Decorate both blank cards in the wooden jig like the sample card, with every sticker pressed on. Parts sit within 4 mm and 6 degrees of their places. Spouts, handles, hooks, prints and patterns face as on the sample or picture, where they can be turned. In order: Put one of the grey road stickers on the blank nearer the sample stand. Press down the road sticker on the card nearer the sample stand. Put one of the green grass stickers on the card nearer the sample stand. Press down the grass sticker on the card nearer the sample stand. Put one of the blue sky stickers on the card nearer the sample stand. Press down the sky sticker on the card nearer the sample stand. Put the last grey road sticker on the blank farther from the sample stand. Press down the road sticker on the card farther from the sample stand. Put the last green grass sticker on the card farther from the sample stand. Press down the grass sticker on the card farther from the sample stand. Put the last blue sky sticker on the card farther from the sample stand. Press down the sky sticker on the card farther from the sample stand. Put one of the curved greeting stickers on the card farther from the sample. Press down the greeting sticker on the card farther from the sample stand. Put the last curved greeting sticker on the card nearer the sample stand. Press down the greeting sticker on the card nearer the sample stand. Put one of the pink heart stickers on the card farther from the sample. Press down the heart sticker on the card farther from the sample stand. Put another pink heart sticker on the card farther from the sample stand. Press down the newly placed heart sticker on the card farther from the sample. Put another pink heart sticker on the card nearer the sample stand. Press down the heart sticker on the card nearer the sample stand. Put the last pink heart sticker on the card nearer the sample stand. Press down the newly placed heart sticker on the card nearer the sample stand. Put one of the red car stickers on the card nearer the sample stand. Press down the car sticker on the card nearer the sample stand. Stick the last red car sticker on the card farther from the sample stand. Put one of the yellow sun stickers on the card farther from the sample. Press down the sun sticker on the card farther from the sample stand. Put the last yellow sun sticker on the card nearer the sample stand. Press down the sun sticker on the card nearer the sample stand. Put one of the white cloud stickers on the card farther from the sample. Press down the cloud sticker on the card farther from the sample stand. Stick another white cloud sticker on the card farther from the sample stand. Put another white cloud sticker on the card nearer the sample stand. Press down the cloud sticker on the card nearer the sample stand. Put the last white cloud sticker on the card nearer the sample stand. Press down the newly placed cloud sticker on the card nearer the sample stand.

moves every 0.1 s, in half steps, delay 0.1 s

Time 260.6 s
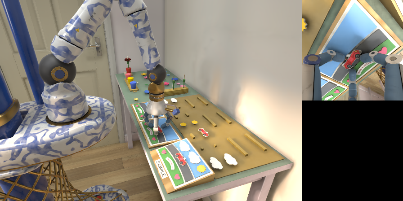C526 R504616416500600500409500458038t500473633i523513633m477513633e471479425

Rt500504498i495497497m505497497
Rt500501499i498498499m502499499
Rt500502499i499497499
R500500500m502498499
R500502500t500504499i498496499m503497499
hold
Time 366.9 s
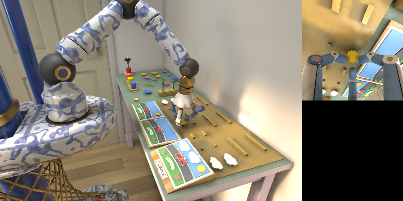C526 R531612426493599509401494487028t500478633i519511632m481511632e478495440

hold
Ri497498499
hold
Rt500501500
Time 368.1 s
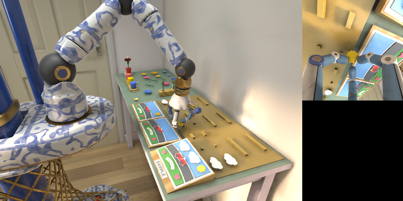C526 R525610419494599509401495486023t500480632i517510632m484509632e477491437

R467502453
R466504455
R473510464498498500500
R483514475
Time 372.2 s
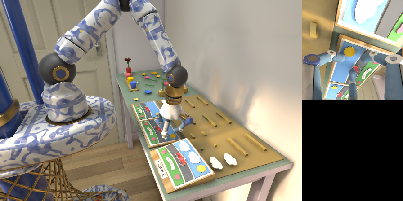C526 R514612406489599509401491486040t500472632i524514633m476514632e478488430

R485504492499498510500
R495510495
R498514500
R500516500
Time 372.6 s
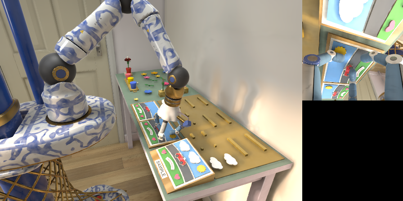C526 R511613403482598507402483486040t500472632i524514633m476514632e480490431

hold
R500504500t500500501
R498504500500500502500t500499502
hold
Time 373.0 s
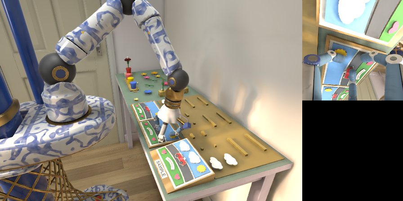C526 R511615403483598507402484486039t500473631i524514633m476514632e481491431

hold
R499484504500498500500t500495503i503502500m497502500
R502466512498494498500t500493503
R510466542496490497500t500496501
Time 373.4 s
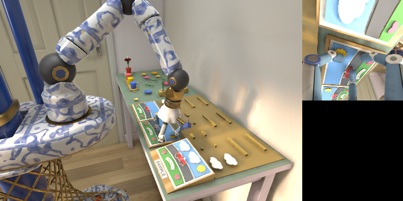C526 R511614404482598507402484485040t500472633i525514633m476514632e480490431

R517476575495486495500t500499499
R522490596495484495500t500501499
R522496600495484493500
R523500602497484493500
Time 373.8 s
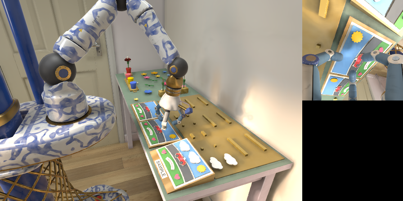C526 R514608417485599502404486477047t500468633i527516633m473516632e472488439

R523500602497484493500
R523500602497484493500
R523500602497486493500
R521500602495486493500
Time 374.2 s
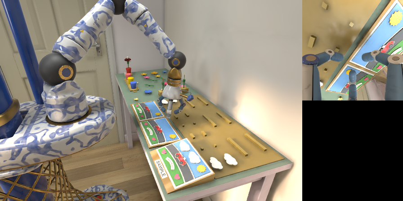C526 R519608438490599498407489466046t500468633i527516633m473516632e466491449

R523500602495484493500
R523500602497484493500
R524500601497484493500
R522502600497484493500
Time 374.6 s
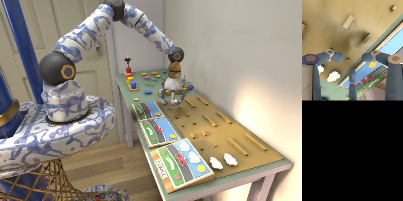C526 R524608460494600493410492456046t500468633i527516633m473516632e462498459

R521508594497484493500
R516518569497486493500
R510526540499488494500
R504520517499492496500
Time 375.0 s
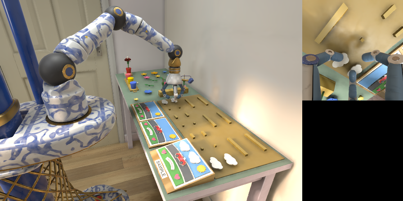C526 R528610478499599489415494447046t500468633i527516633m473516632e461507465

hold
R500500500
hold
R500500500502500500500
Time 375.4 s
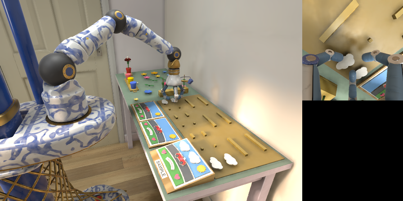C526 R529613481502599488417495444046t500468633i527516633m473516632e461509466

R500506500
R502510500
R502512500
R502508500502500500500
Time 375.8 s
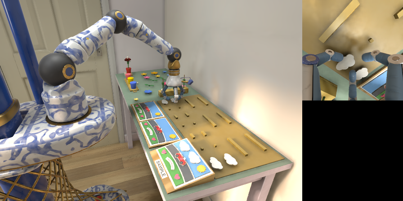C526 R529614481501599489417495444046t500468633i527516633m473516632e461510466

hold
hold
hold
R498500500t500504500i496497500m504498500
R498500500498500500500
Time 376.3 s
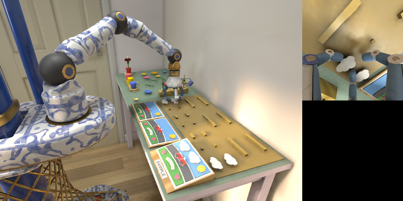C526 R529615481501599490417495444046t500468633i527516633m473516632e462510466

Ri496498500m504497500
Ri499500500m500499500
Rt500504498i498499498m502499498
Ri497498498m503498498
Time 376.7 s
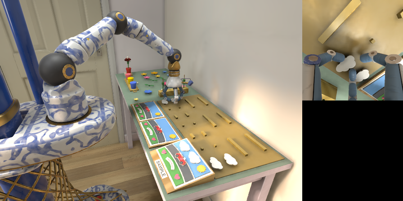C526 R529615481501599489417495444038t500472633i523513633m477513632e461511467

Rt500505498i496498498m504498498
hold
hold
Rt500502500i498499500m502499500
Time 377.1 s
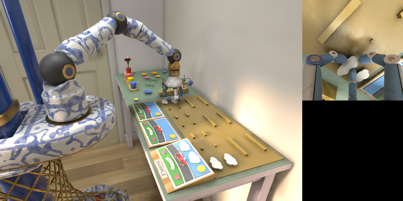C526 R529615481501599489417495444030t500477631i520512631m480512631e461511467

hold
Ri498499500m502499500
Ri500500501
Rm500500501
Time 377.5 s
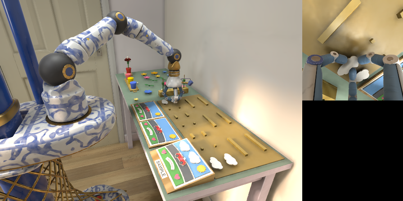C526 R529615481501599489417495444027t500478631i518511630m481511631e461511467

R500498498t500500501
R500494500
R500488500t500498501i502501501m498501501
R500484500
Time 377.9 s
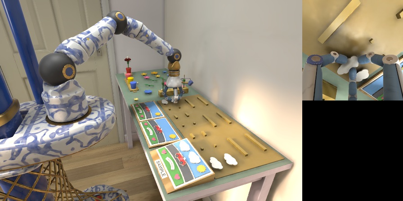C526 R529615481501599489417495444027t500478632i518511631m481511632e461510467

R500484500t500498500
R500488500
hold
Ri501500500
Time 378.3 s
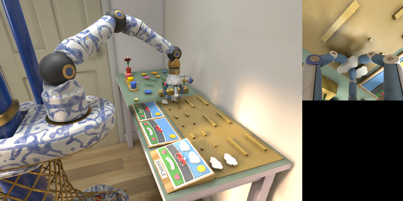C526 R529612481501599489417495444031t500476632i520512632m480512632e461509466

hold
R498500498
R486494496500498500500
R473488492500496500500
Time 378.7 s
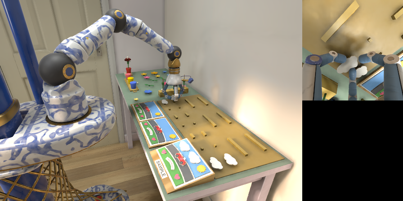C526 R529611481501599489417495444032t500476632i521512632m480512632e461509466

R457488490500496500500e465470503
R446494484500496500500e459468504
R438498483500496500500
R436498482500496500500
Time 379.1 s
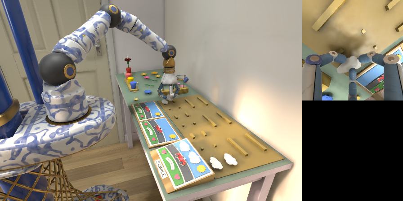C526 R521610479502599489419495441032t500476632i521512632m480512632e454503466

R434498482498496502500
R434500480498496502500
R438502481500496502500
R440506483500496500500
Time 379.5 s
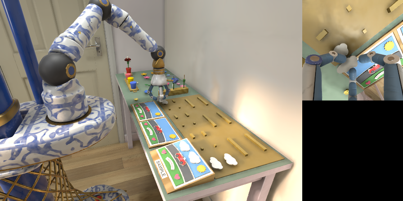C526 R507610475502599489421495439032t500476632i521512632m480512632e445495465

R453512487498496500500
R471518492498496500500
R488514496
hold
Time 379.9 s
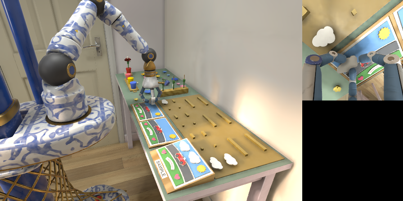C526 R497612472503599489423495437032t500476632i521512632m480512632e440492465

hold
hold
R500506502502498502500
R499510504
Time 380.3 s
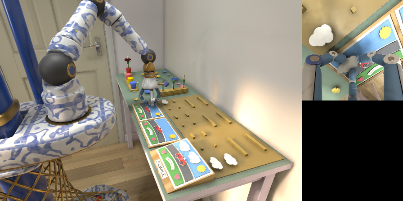C526 R497613472503599489423495436032t500476632i521512632m480512632e440492465

R500512502
R498510500
hold
hold
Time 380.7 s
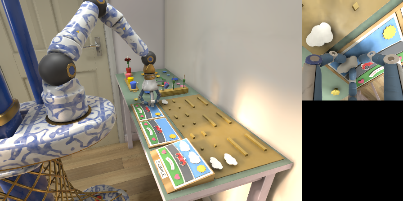C526 R496615472502599490424495436032t500476632i521512632m480512632e442493465

hold
Rt500499500i501501500m499500500
Rt500497500i503502500m497501500
Rt500496500i504503500m496502500
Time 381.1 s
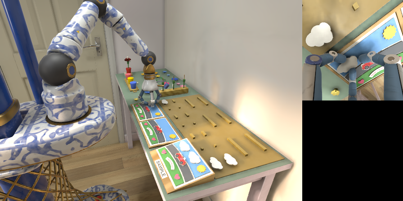C526 R496615472502599490424495436033t500475632i521512632m479512632e442493465

Rt500496500i504503500m496503500
hold
hold
hold
hold
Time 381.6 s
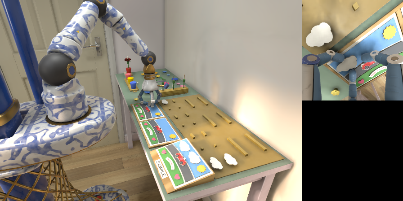C526 R496615472502599490423495436043t500471632i526515632m475515632e442493465

hold
hold
hold
hold
hold
hold
Rt500497500i502501500m498501500
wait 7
R500494500
R500486500
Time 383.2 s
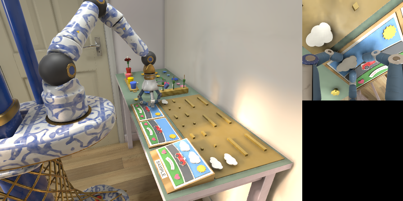C526 R496615472502599490423495436048t500468632i527516632m473516633e442493465

R500486500
R498490500500500502500
R486492496495500505500
R473490492490502511500
